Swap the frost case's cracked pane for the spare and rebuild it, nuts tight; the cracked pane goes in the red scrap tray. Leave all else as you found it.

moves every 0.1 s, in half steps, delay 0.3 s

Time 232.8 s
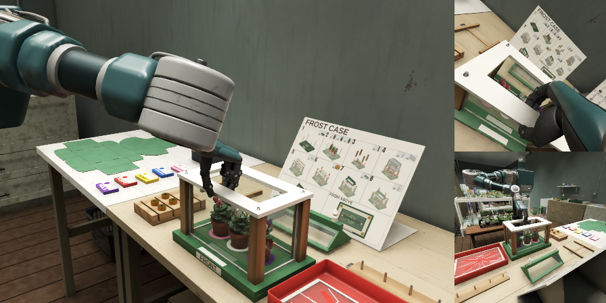C519 R495596463502600499576499565034t516522624i524571625m506571625r490543556l478542551e487527367

R496498499500500500500t500514497i499493499m500493498
Rt500500501i500499500m500499500
Rt500499500i500501500m500501500
R497496501t500499500i500502500m500502500
Rt500499500i500502500m500502500
Rt500498500i500503500m500503500
Rt500492500i500508500m500508500r500499504l501498503
Rt500493500i500507500l500499503
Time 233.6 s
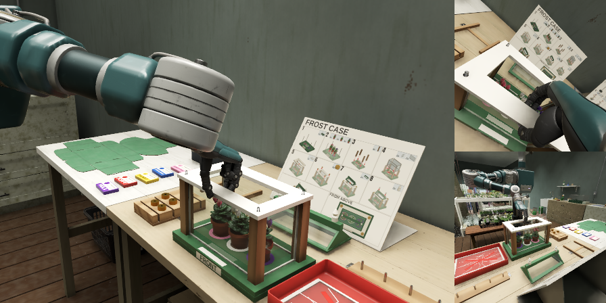C519 R495597463502600499576499565038t515519625i524572626m506572626r490543556l478542551e487527367

Rt500495500r500498507l501498506
Rt500499500r500500504l500499503
R496494501r500501503
R496468501500502500500r500500502l500500502
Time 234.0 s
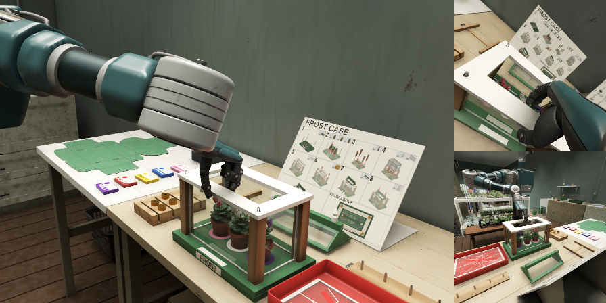C519 R495596463502600499576499565051t515513625i524580626m506579626r490542559l478541553e487527367

R492444504500504500500t500501500m500499500r500500502
R466450527500508500500e517490531
R437470555500512500500r500499502l501499502
R421486573500514500500t500505500i500497500m500497499
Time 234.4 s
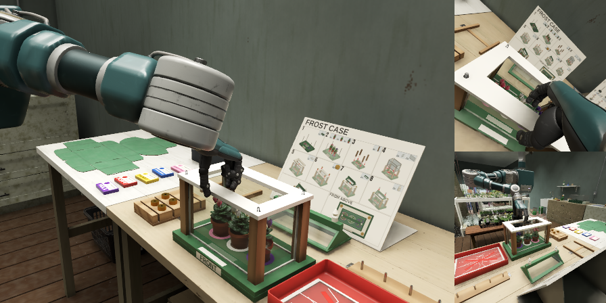C519 R495594463502600499576499565054t515512625i524581626m506581626r490542563l478540556e487527367

R418496576500516500500t500502500i500498500m500498500
R416500573500516500500t500505499i500497499m500496499
R415500571500514500500t500511498i500494499m500493498r500500497l500501498
R415500571499514502500t500502500i500499500m500498500r500499500l500501500e500526639
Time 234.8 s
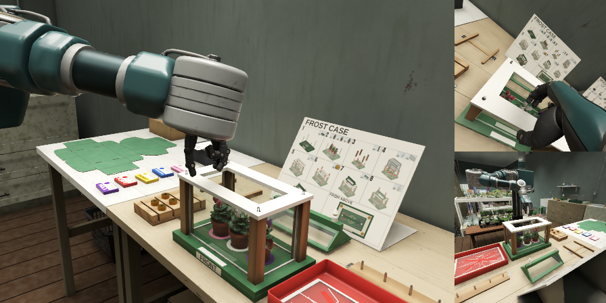C519 R485586473502600499581499558052t515514625i524580626m506580626r490541566l479539559e493528381

R415500573499514502500t500498501i500499501l500500501e492500645
R414498575502514501500r500500502e482472650
R415498573502514501500t500499500i500499500e470456646
R417502571500514500500e458454638
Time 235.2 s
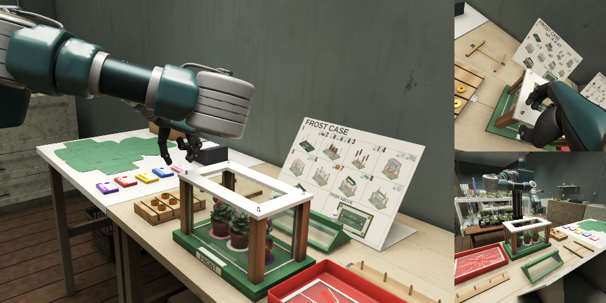C519 R467586488501600499587499549037t515522623i524575625m506574624r490540564l478539558e496536412

R418510570500514500500t500502500i500499500m500499500e447456628
R426532564500516500500i500499500e437470614
R438556553501518503500e437506587
R459580535501518503500
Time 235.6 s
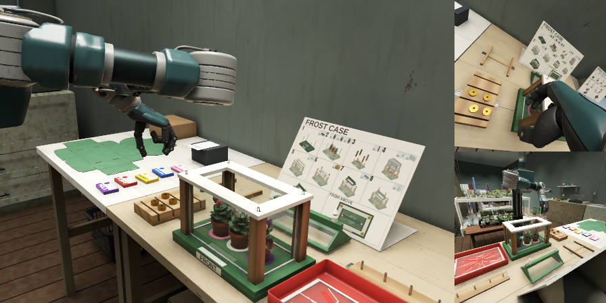C519 R449587504501600499592499539042t515518624i524575625m506576625r490540566l478539560e490528444

R478598516502516501500
R492606506502516501500
R497604501502514501500e474568502
R499592497500512500500e477572492
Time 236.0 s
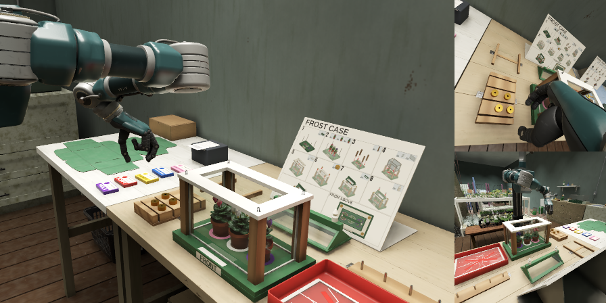C519 R436598516500600499597500526041t515519625i524575625m506575625r490540566l478539560e477529463

R499574497500510500500e480568485
R499542497e487542487
hold
R498500499
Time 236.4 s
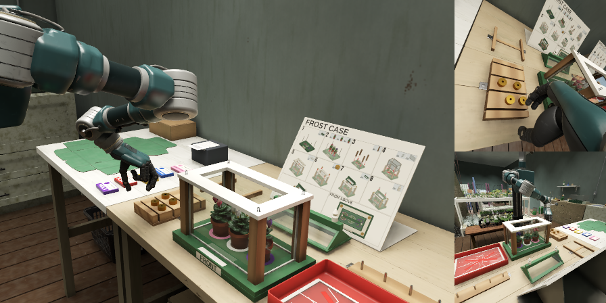C519 R435620517500600499599500516040t515519625i524575625m506575625r490540566l478539560e471544465

hold
B501500500
B507496501
B518490501
B529484502
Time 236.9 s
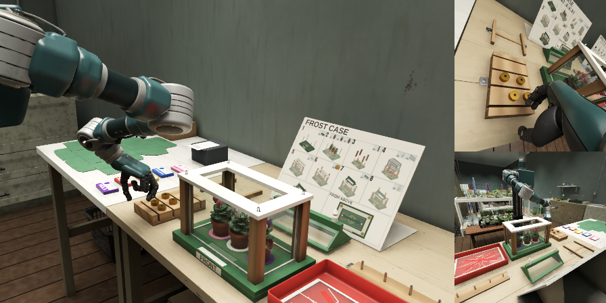C519 R435626517500600500599500513040t515519625i524575625m506575625r490540566l478539560e469549463

B532482502
B526485502
B514492501
hold
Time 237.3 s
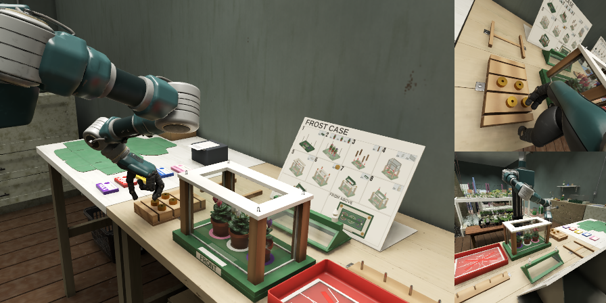C519 R439626518501600500599499514040t515519625i524575625m506575625r490540566l478539560e476549465

hold
hold
hold
hold
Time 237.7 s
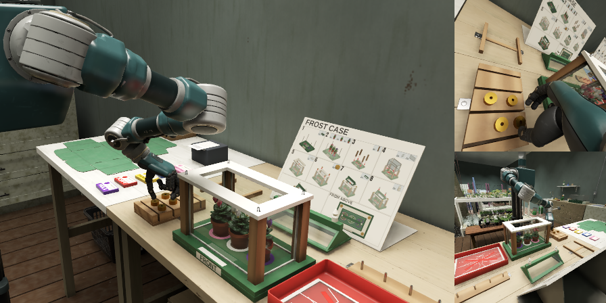C519 R452626520500600500599500514040t515520625i524575625m506575625r490540566l478539560e485549467

hold
hold
hold
R499512497t500501500i500499500m500499500
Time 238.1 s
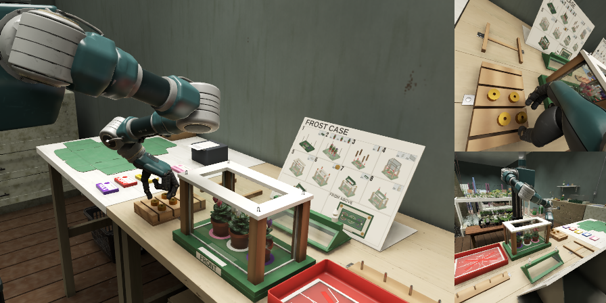C519 R450626520500600500599500514040t515519625i524575625m506575625r490540566l478539560e484549466

R501528496t500503500i500498500m500498500
R501534496500502500500t500509498i500496499m500496499r500500498l501500498
R499530496t500505500i500495500m500495500r500500499l501500500e493526489
R499518497t500504500i500495500m500495500r500499500e496522488
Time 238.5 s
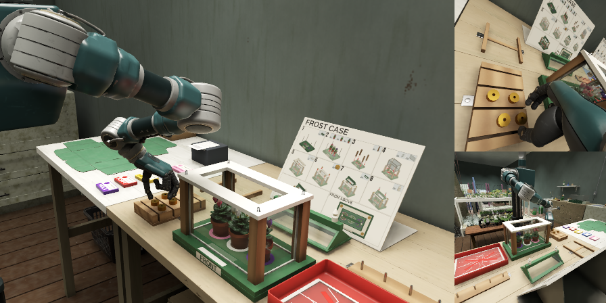C519 R450627520500600500599500514040t515520625i524575625m506575625r490540566l478539560e484550466

R499508497t500501501m500496501r500500501l500500501
R498502499t500503500i500495500m500495500
R498502499t499504500i500495500m500495500
R498502499t499505500i500495500m500494500
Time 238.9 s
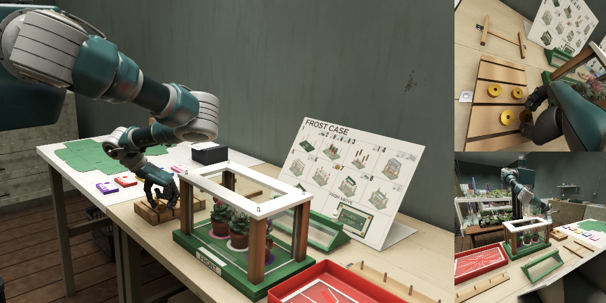C519 R451633519500600500599500513029t515526624i524569625m506570625r490540565l479539559e483554465

R498502499i500495500m500495500
Rt500502499i500499499m500499499
Rt501509497i499497499m500497498r500500498l500500498
Rt502516495i499494498m500494497r500500497l501500497
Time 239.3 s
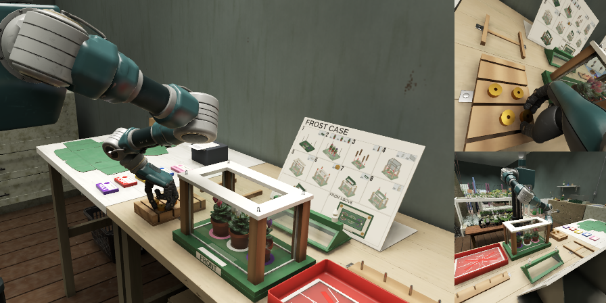C519 R451634519500600500599500513021t515529625i524564625m506564626r490540566l479539560e483555465

Rt502517495i499492498m500492497
Rr500500497l501501497
Rm499492497r500500497
Rt502516495l500500498
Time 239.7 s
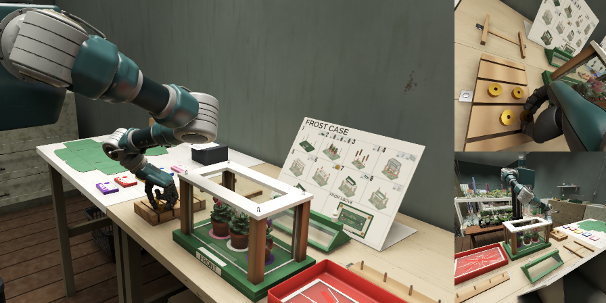C519 R451634519500600500599500513019t515530624i523564625m506564625r490540565l479539558e483555464

R498502499r500500497l500500498
hold
R499500497r500501497l500501498
hold
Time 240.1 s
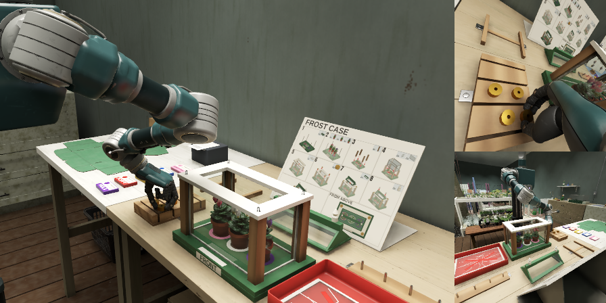C519 R451634519500600500599500513017t515531624i524563625m506563625r490540561l479539555e483555464

hold
R498472499i498492497r500501498l500501498
R498442499
R498416499
